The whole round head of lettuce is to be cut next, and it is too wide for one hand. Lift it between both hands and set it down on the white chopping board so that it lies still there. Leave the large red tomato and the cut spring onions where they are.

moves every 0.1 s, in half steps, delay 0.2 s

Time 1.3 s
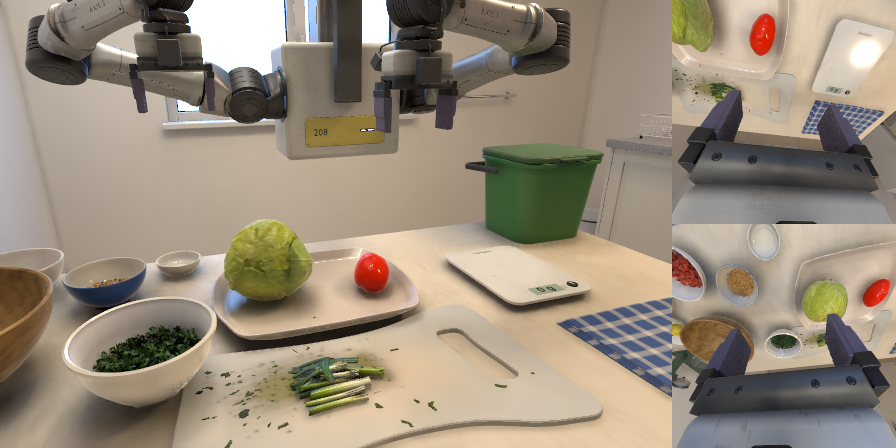C517 R435506431500600500596500528094e367479473 L530514422500600500596500528094e597480467

hold
R502504499502504499500 L496502499501498502500
R503508497504510499500 L491506497503494503500
R506518494507520496500 L481510494506488506500
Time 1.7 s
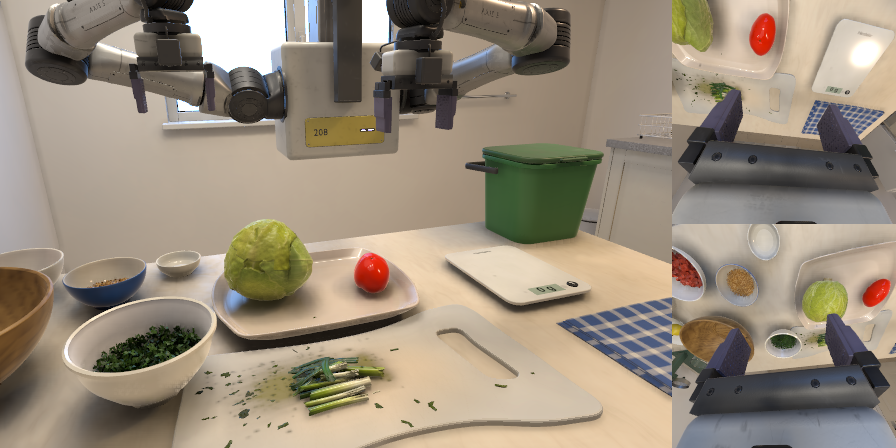C517 R435506431500600500596500528094e367479473 L530514422500600500596500529094e597480467

R510526491510530492500 L470516491509480508500
R511532488514536491500 L465520488509476510500
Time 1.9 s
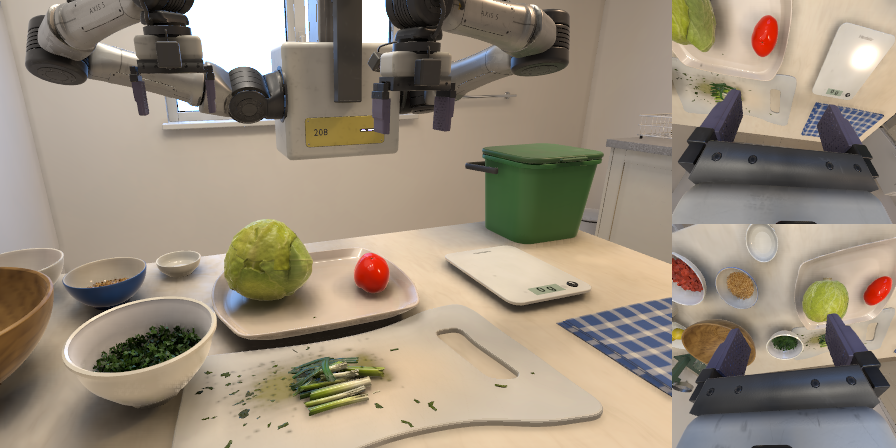C517 R435507431501600502597499524094e367479473 L528515421499600501595501531094e596480467

R511532488514538491500 L463522489510476511500
R513532487514538491500 L465522488510476511500
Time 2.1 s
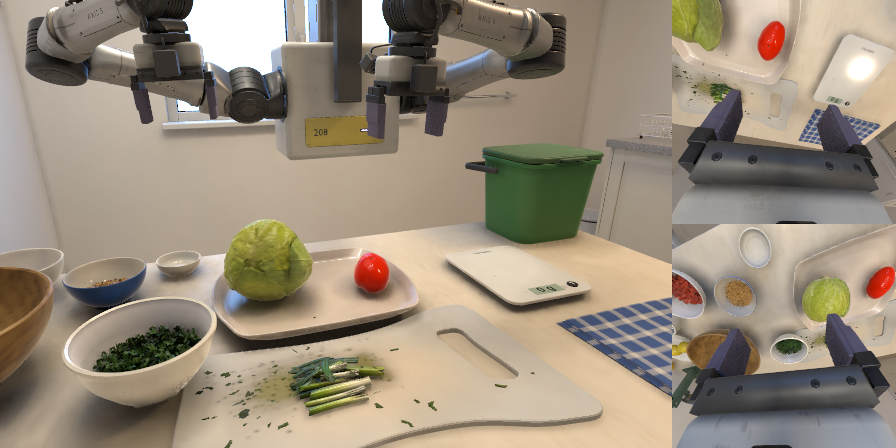C517 R436510430504600506599495512094e367480472 L525517420495600505592503539094e594482465

R513534489514538491500 L465524488510476511500
R511534490512536492500 L465524488510476511500
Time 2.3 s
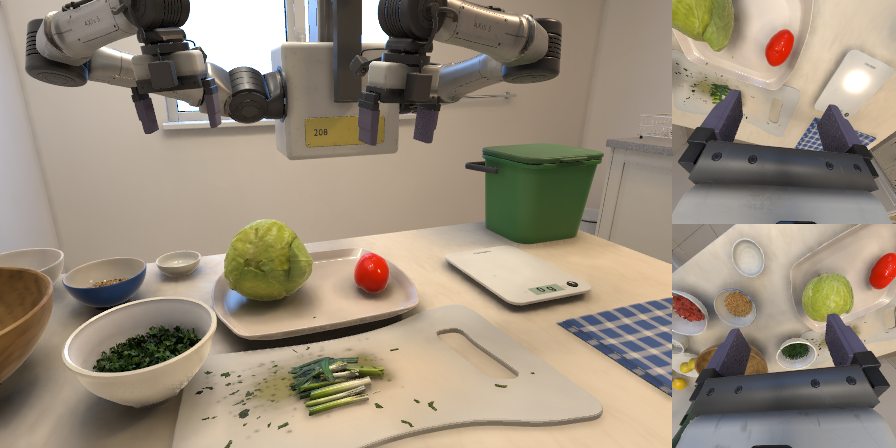C517 R437513429508599510600492498094e368481471 L521519419490599508588505547094e591484464

R510534491512536492500 L465524488510476511500
R510534491514538491500 L467524488509476510500
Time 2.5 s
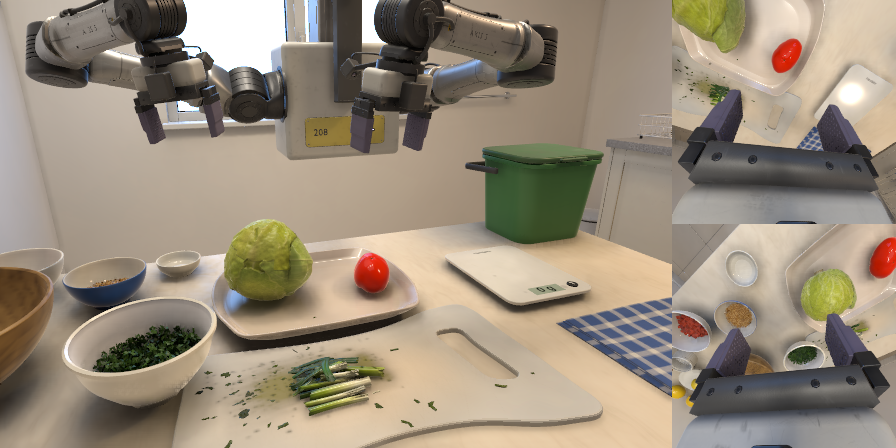C517 R439517428513598514598489484094e368482470 L517521418486598510584506554094e589486463

R510534491514538491500e497524497 L467526488509476510500
R510534491514538491500e497528497 L467528490510476511500
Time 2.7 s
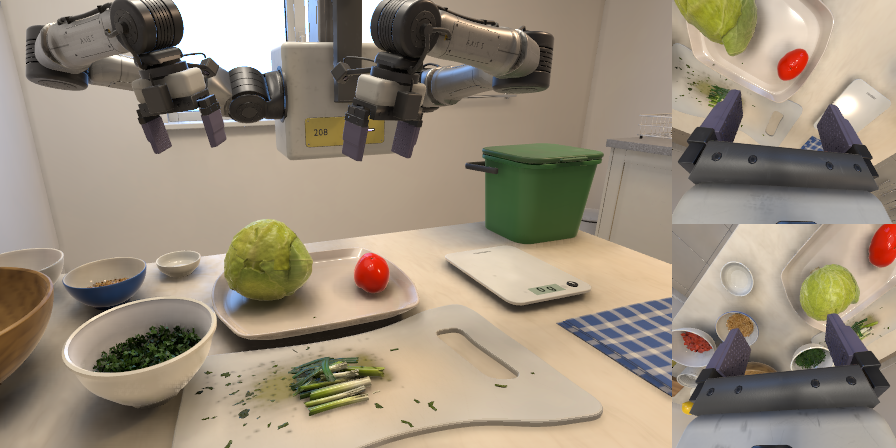C517 R440520427518597516595488470094e368483470 L514524417481597513578507562094e587489461

R510534491514538491500 L467528490508476512500
R510534491514538491500 L469528489508476512500
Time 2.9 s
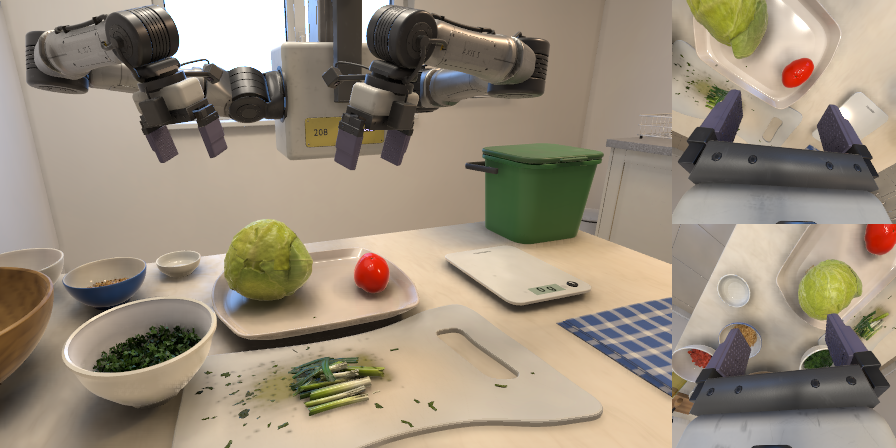C517 R441524426523596518589487457094e368485469 L510526415477596514572507569094e584491460

R510534491512536492500 L469528489510476511500e485518494
R510534492512536492500 L471530488510476511500e488524496
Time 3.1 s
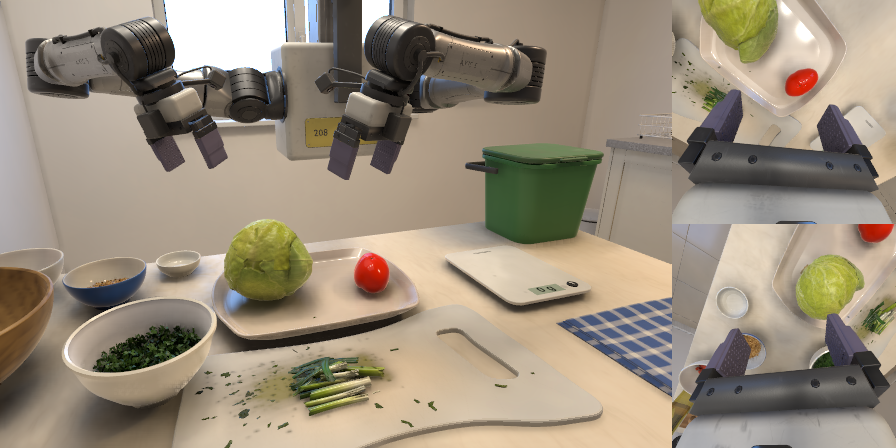C517 R442528425529594520582487444094e367488469 L507529414471595515566508575094e583494460

R508534493514538491500 L472530490510476511500e491526497
R508534491514538491500e492526507 L470532491510476511500
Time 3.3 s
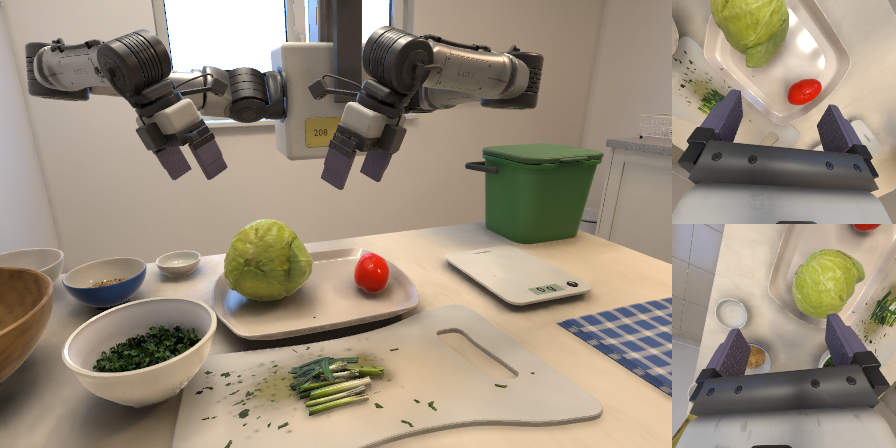C517 R443531424534592520574487434094e367489469 L504532413466593516559508581094e581497459

R508536491514538491500 L472532490510476511500
R508536491512536492500 L473532490510476511500
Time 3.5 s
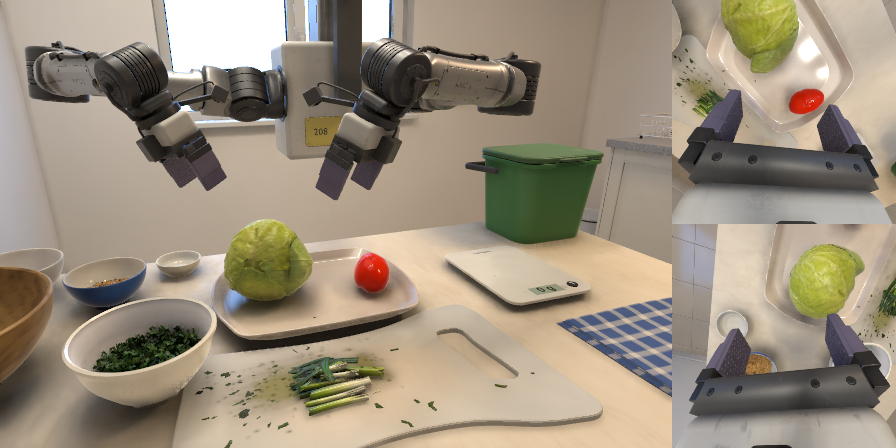C517 R444535423539590519563489423094e366490470 L501535412461591516551507586094e580499459

R508534493512536492500 L473530490509476510500
R508534491514538491500 L473534490509476510500
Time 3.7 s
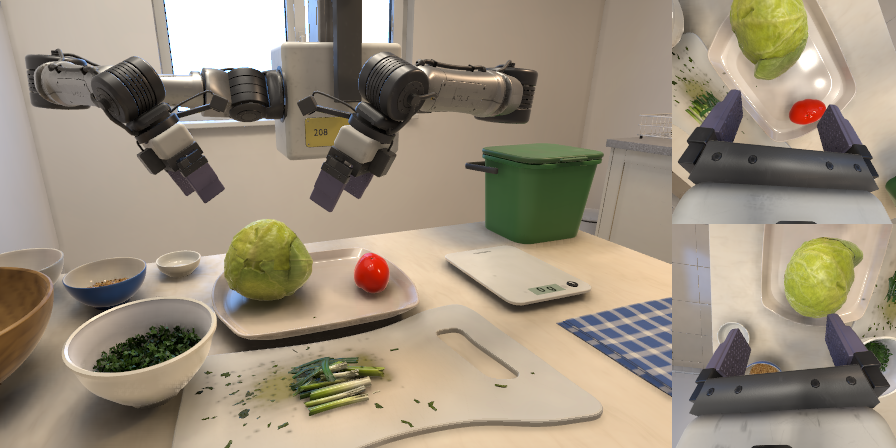C517 R445539422545588518552491415094e366493470 L498539411456588516543505590094e579503458

R506534492514538491500 L474534492510476511500
R504528494511532494500 L481528494508480510500
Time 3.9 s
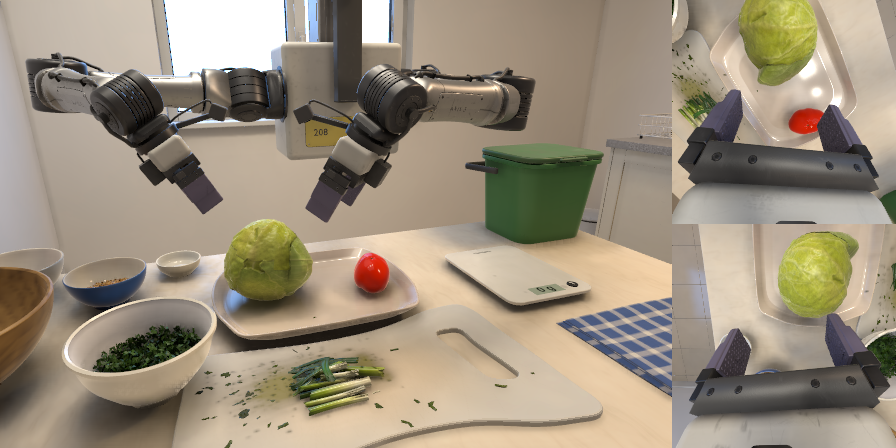C517 R445542421549585516540494409094e365495471 L495542410452586515535503594094e578506458

R505522496509524495500 L485520494504486507500
R503512497505514496500 L492512496503492503500
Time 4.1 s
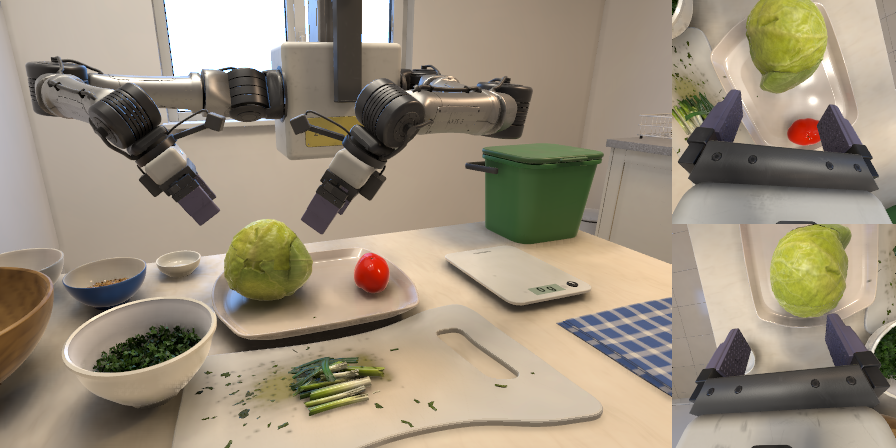C517 R446546420554583513527497404094e365496472 L492546409447584514527501596094e577509458

R499506498
hold
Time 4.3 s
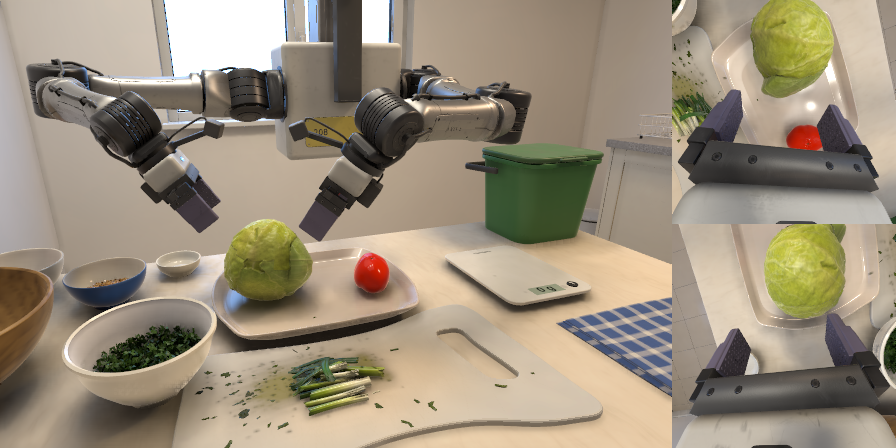C517 R447548420556582511520500402094e364497472 L491548409445582513523500597094e577511459

hold
R502502499500502500500 L500504500
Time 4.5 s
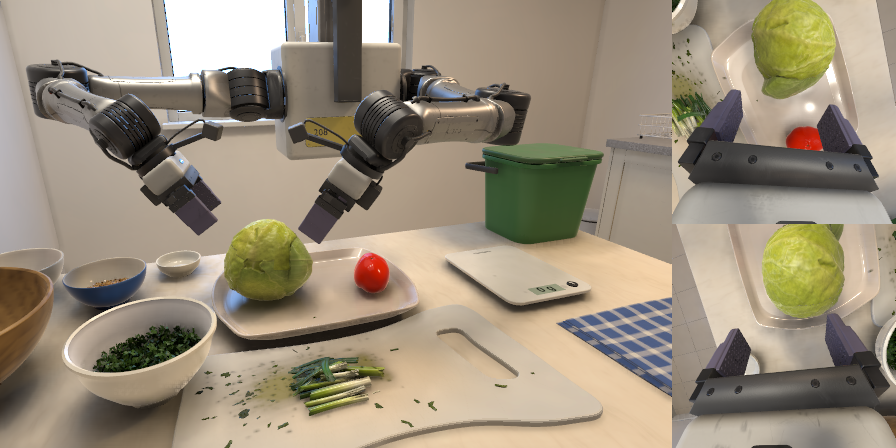C517 R446548420557582511519500402094e364497473 L491548409444582513522500598094e576512459

R504516499500514500500 L497518503
R508536498500526500500 L494536506
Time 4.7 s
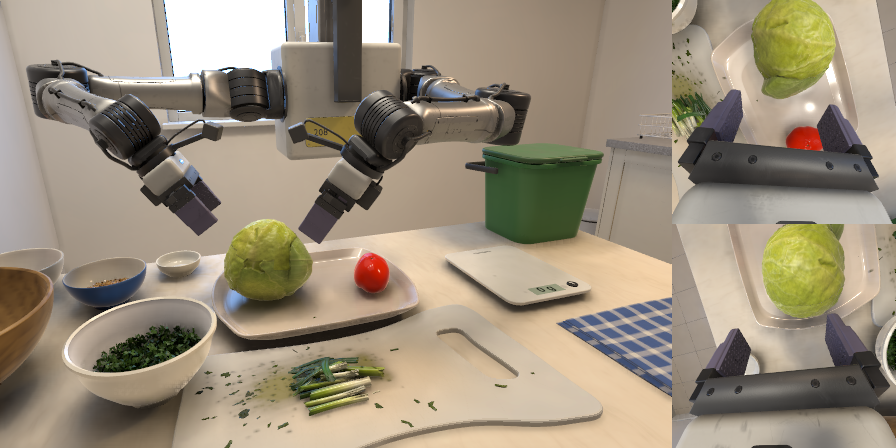C517 R446548420557582511519500402094e364497473 L491548409444582513522500598094e576512459

R512558498500536500500 L489556510
R514570498500538500500 L486570509e491536505
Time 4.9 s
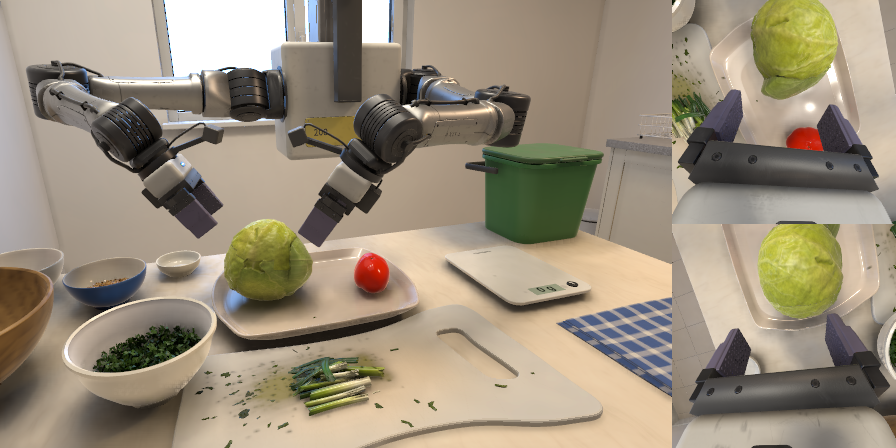C517 R447550419557582507512500401094e364498473 L491550409444582513522500598094e576513459

R515572495500540500500 L485574507e489534506
R515564493500536500500e507516489 L485566507e487532504
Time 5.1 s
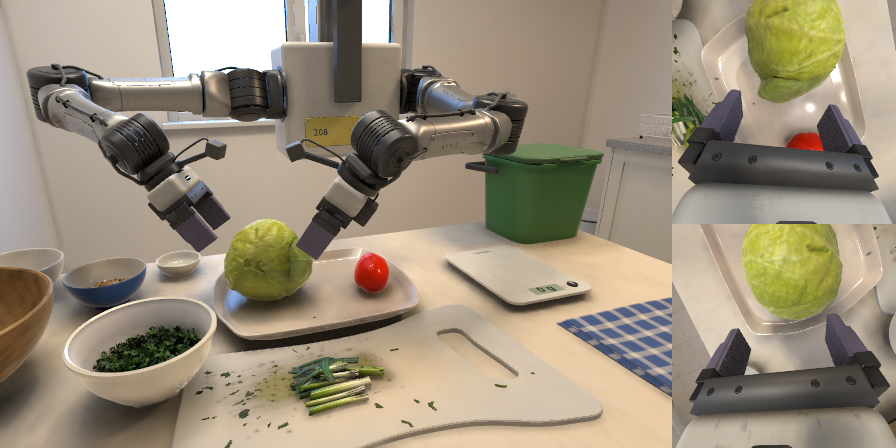C517 R448557419558582500499500400094e364499473 L489557410444582513522500598094e576516459

R513552494500524500500e508516487 L487552504e487528504
R511536496e510512484 L487536504e489520504
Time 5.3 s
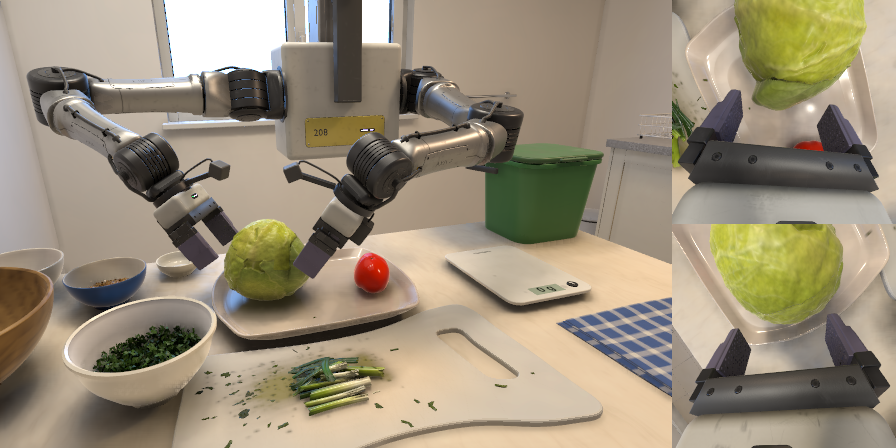C517 R450564419557582492485500401094e364500473 L488564411444582513522500598094e574519459

R513520496 L486520502e488510502
R518510496 L484510503
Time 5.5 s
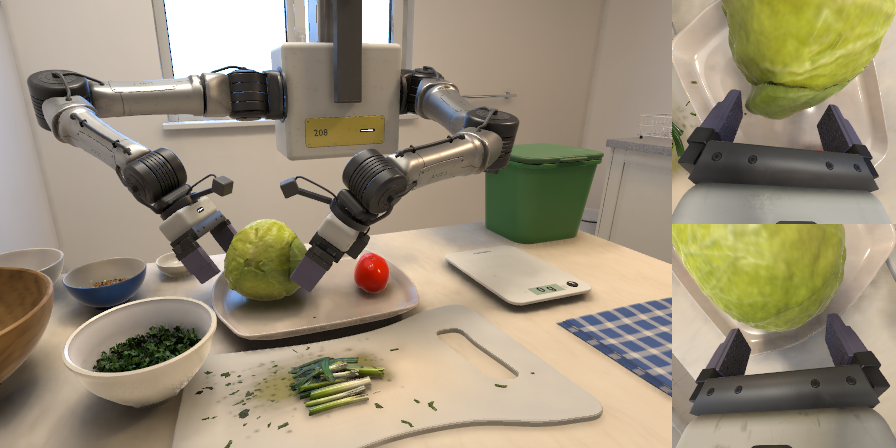C517 R451569418556582488478501402094e365502471 L487569411444582513522500598094e573523460

R518504496 L482504504
R518502498 L482502504
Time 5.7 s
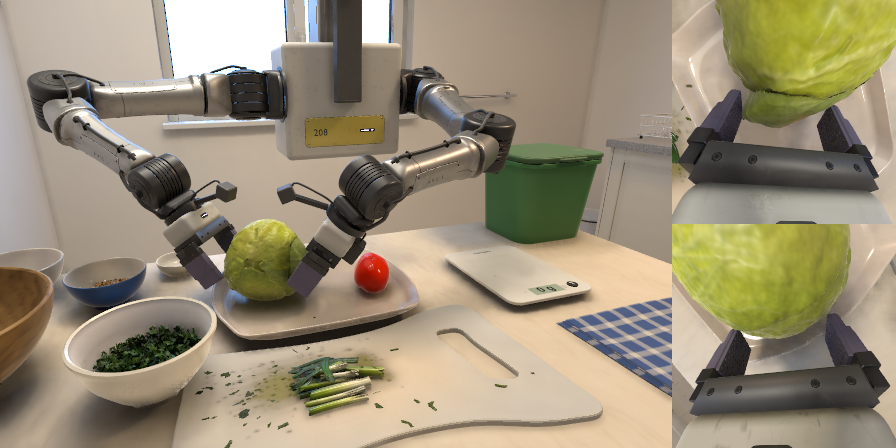C517 R453571418556582488478500402094e366502469 L485571411444582513522500598094e571524460

L484502503
L484502503499498503500
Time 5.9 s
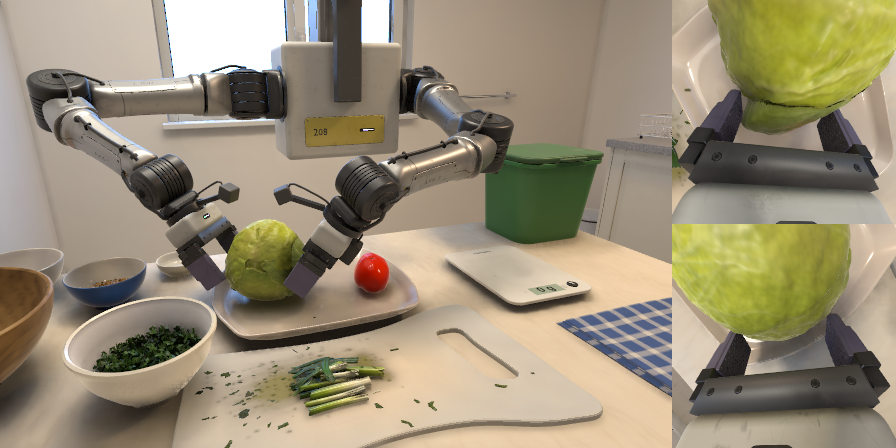C517 R453571417556582488478500402094e367502468 L484571412445582513523499597094e570524460

hold
hold
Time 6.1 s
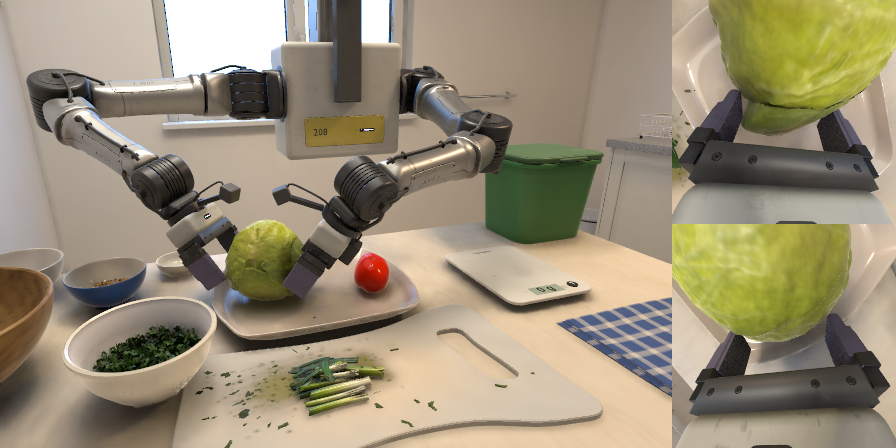C517 R453571417556582488478500403094e367502468 L484571412445582514523499597094e570524460

R514492498 L488490502
R512480498 L488480502
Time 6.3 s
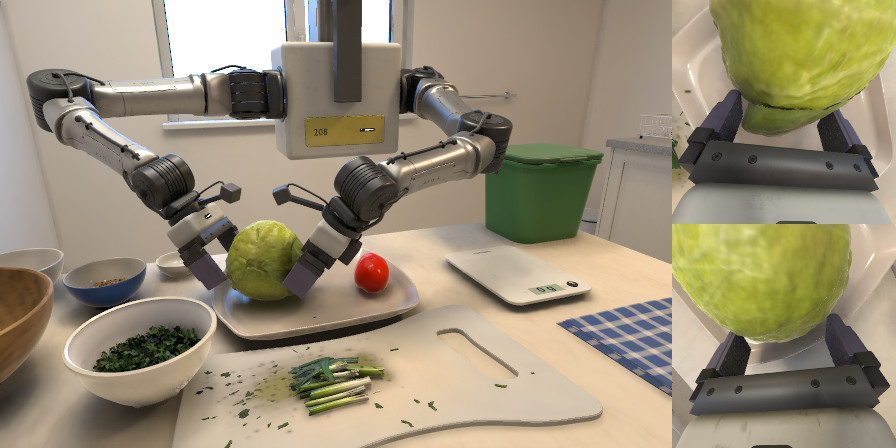C517 R454571417556582488478500402094e367502468 L484571412445582513523499597094e570524460

R512464498 L488466502
R510460499 L486460502
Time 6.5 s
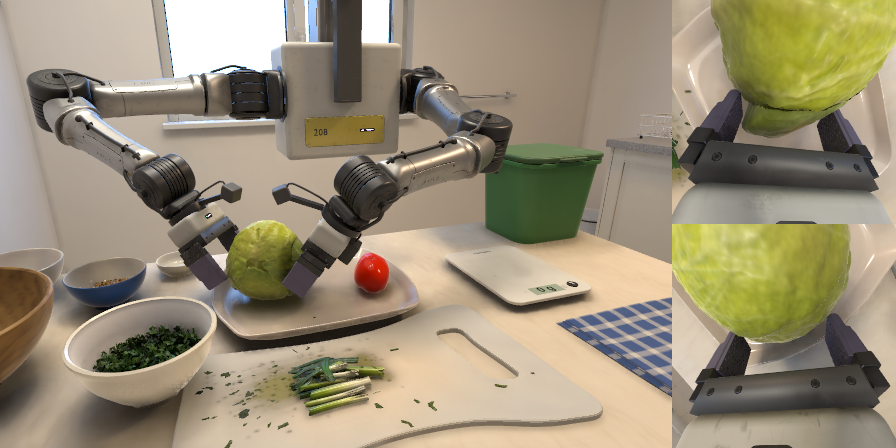C517 R454570417555582488478500402094e367502467 L484570412445582513522499597094e570524460

R510470499 L488470502
L488486502
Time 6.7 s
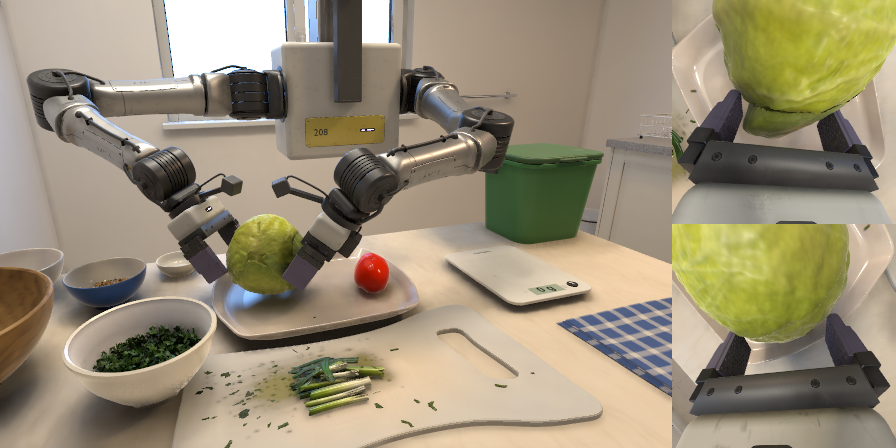C517 R454567417555582487478500403094e367502468 L484567412445582513522499598094e570523459

hold
R508496499
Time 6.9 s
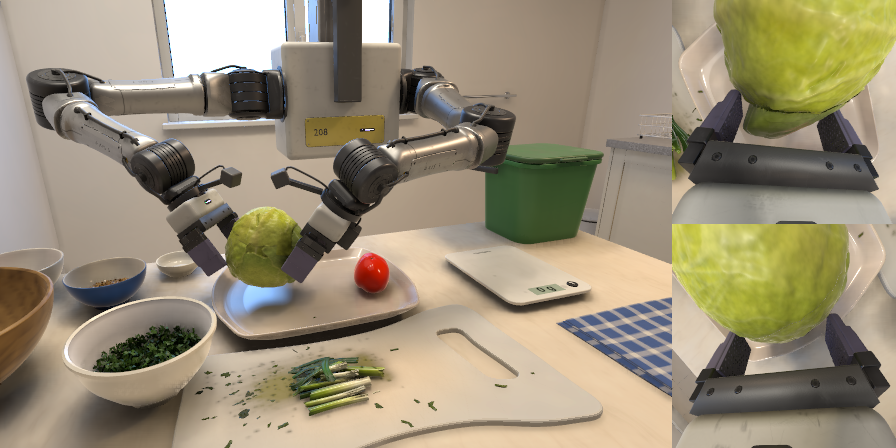C517 R454565417555582487478500403094e366501469 L484565412445582513522500598094e571521459

hold
R510492497499498498500 L490492501
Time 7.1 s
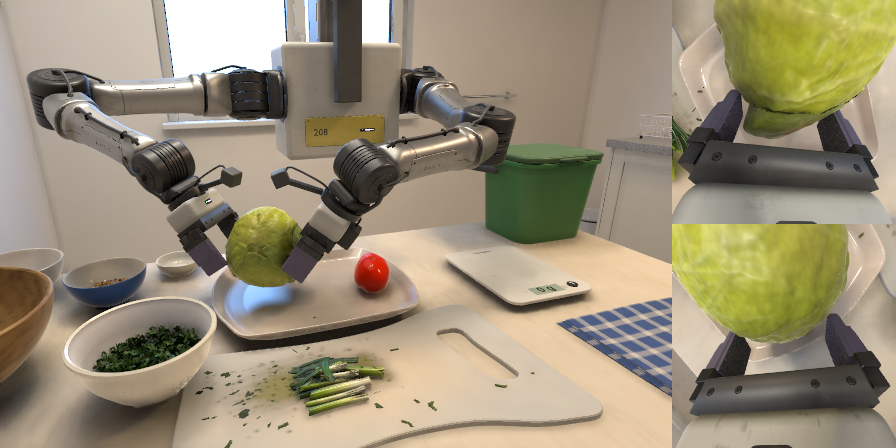C517 R454565417555582488478500403094e366501469 L484565412445582513522500597094e571521459

R515482493499496498500 L496482499501496502500
R526468483499492498500 L508468491501494502500
R545454464499488498500 L527454479499490503500
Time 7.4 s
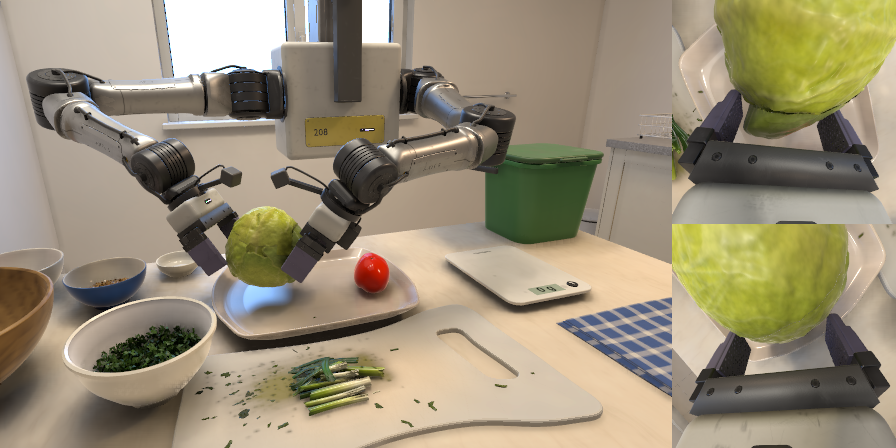C517 R454565417555582488478500402094e366501469 L484565412445582513522500598094e571521459

R563450450499486498500 L546450466499486503500
R577454439499484496500 L560454457501484502500e537470503
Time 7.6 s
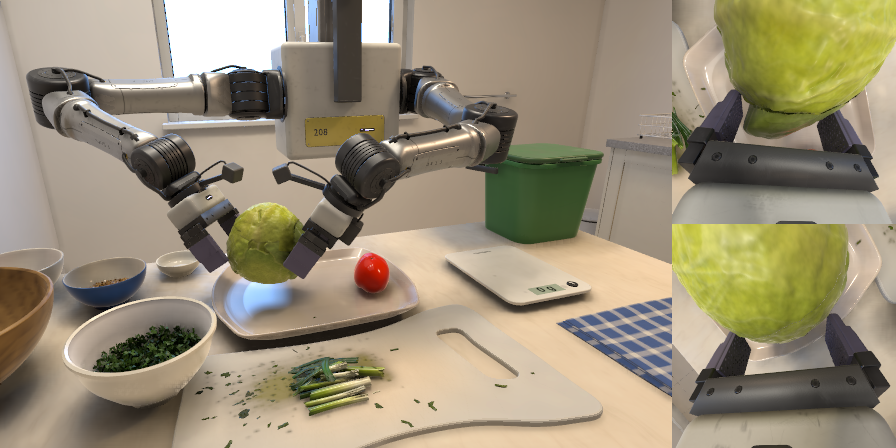C517 R456562416555583489480500402094e367500467 L485562411445582512520499598094e572519459

R584464435499484496500 L564464452501484502500e533474504
R588474433499484498500 L567474448499484503500
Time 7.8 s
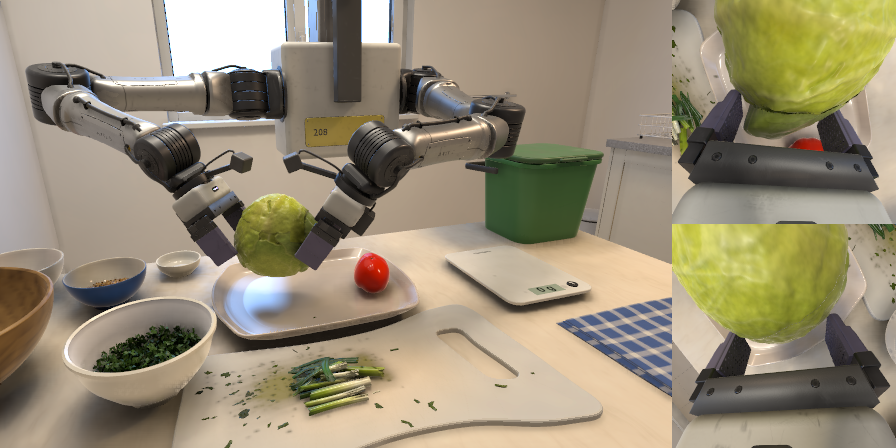C517 R461557411556583491484500401094e371498461 L490557408444582509516500599094e576517459

R588480433499484498500 L570482450499484503500
R590488435499484498500e591494426 L570490450501484502500
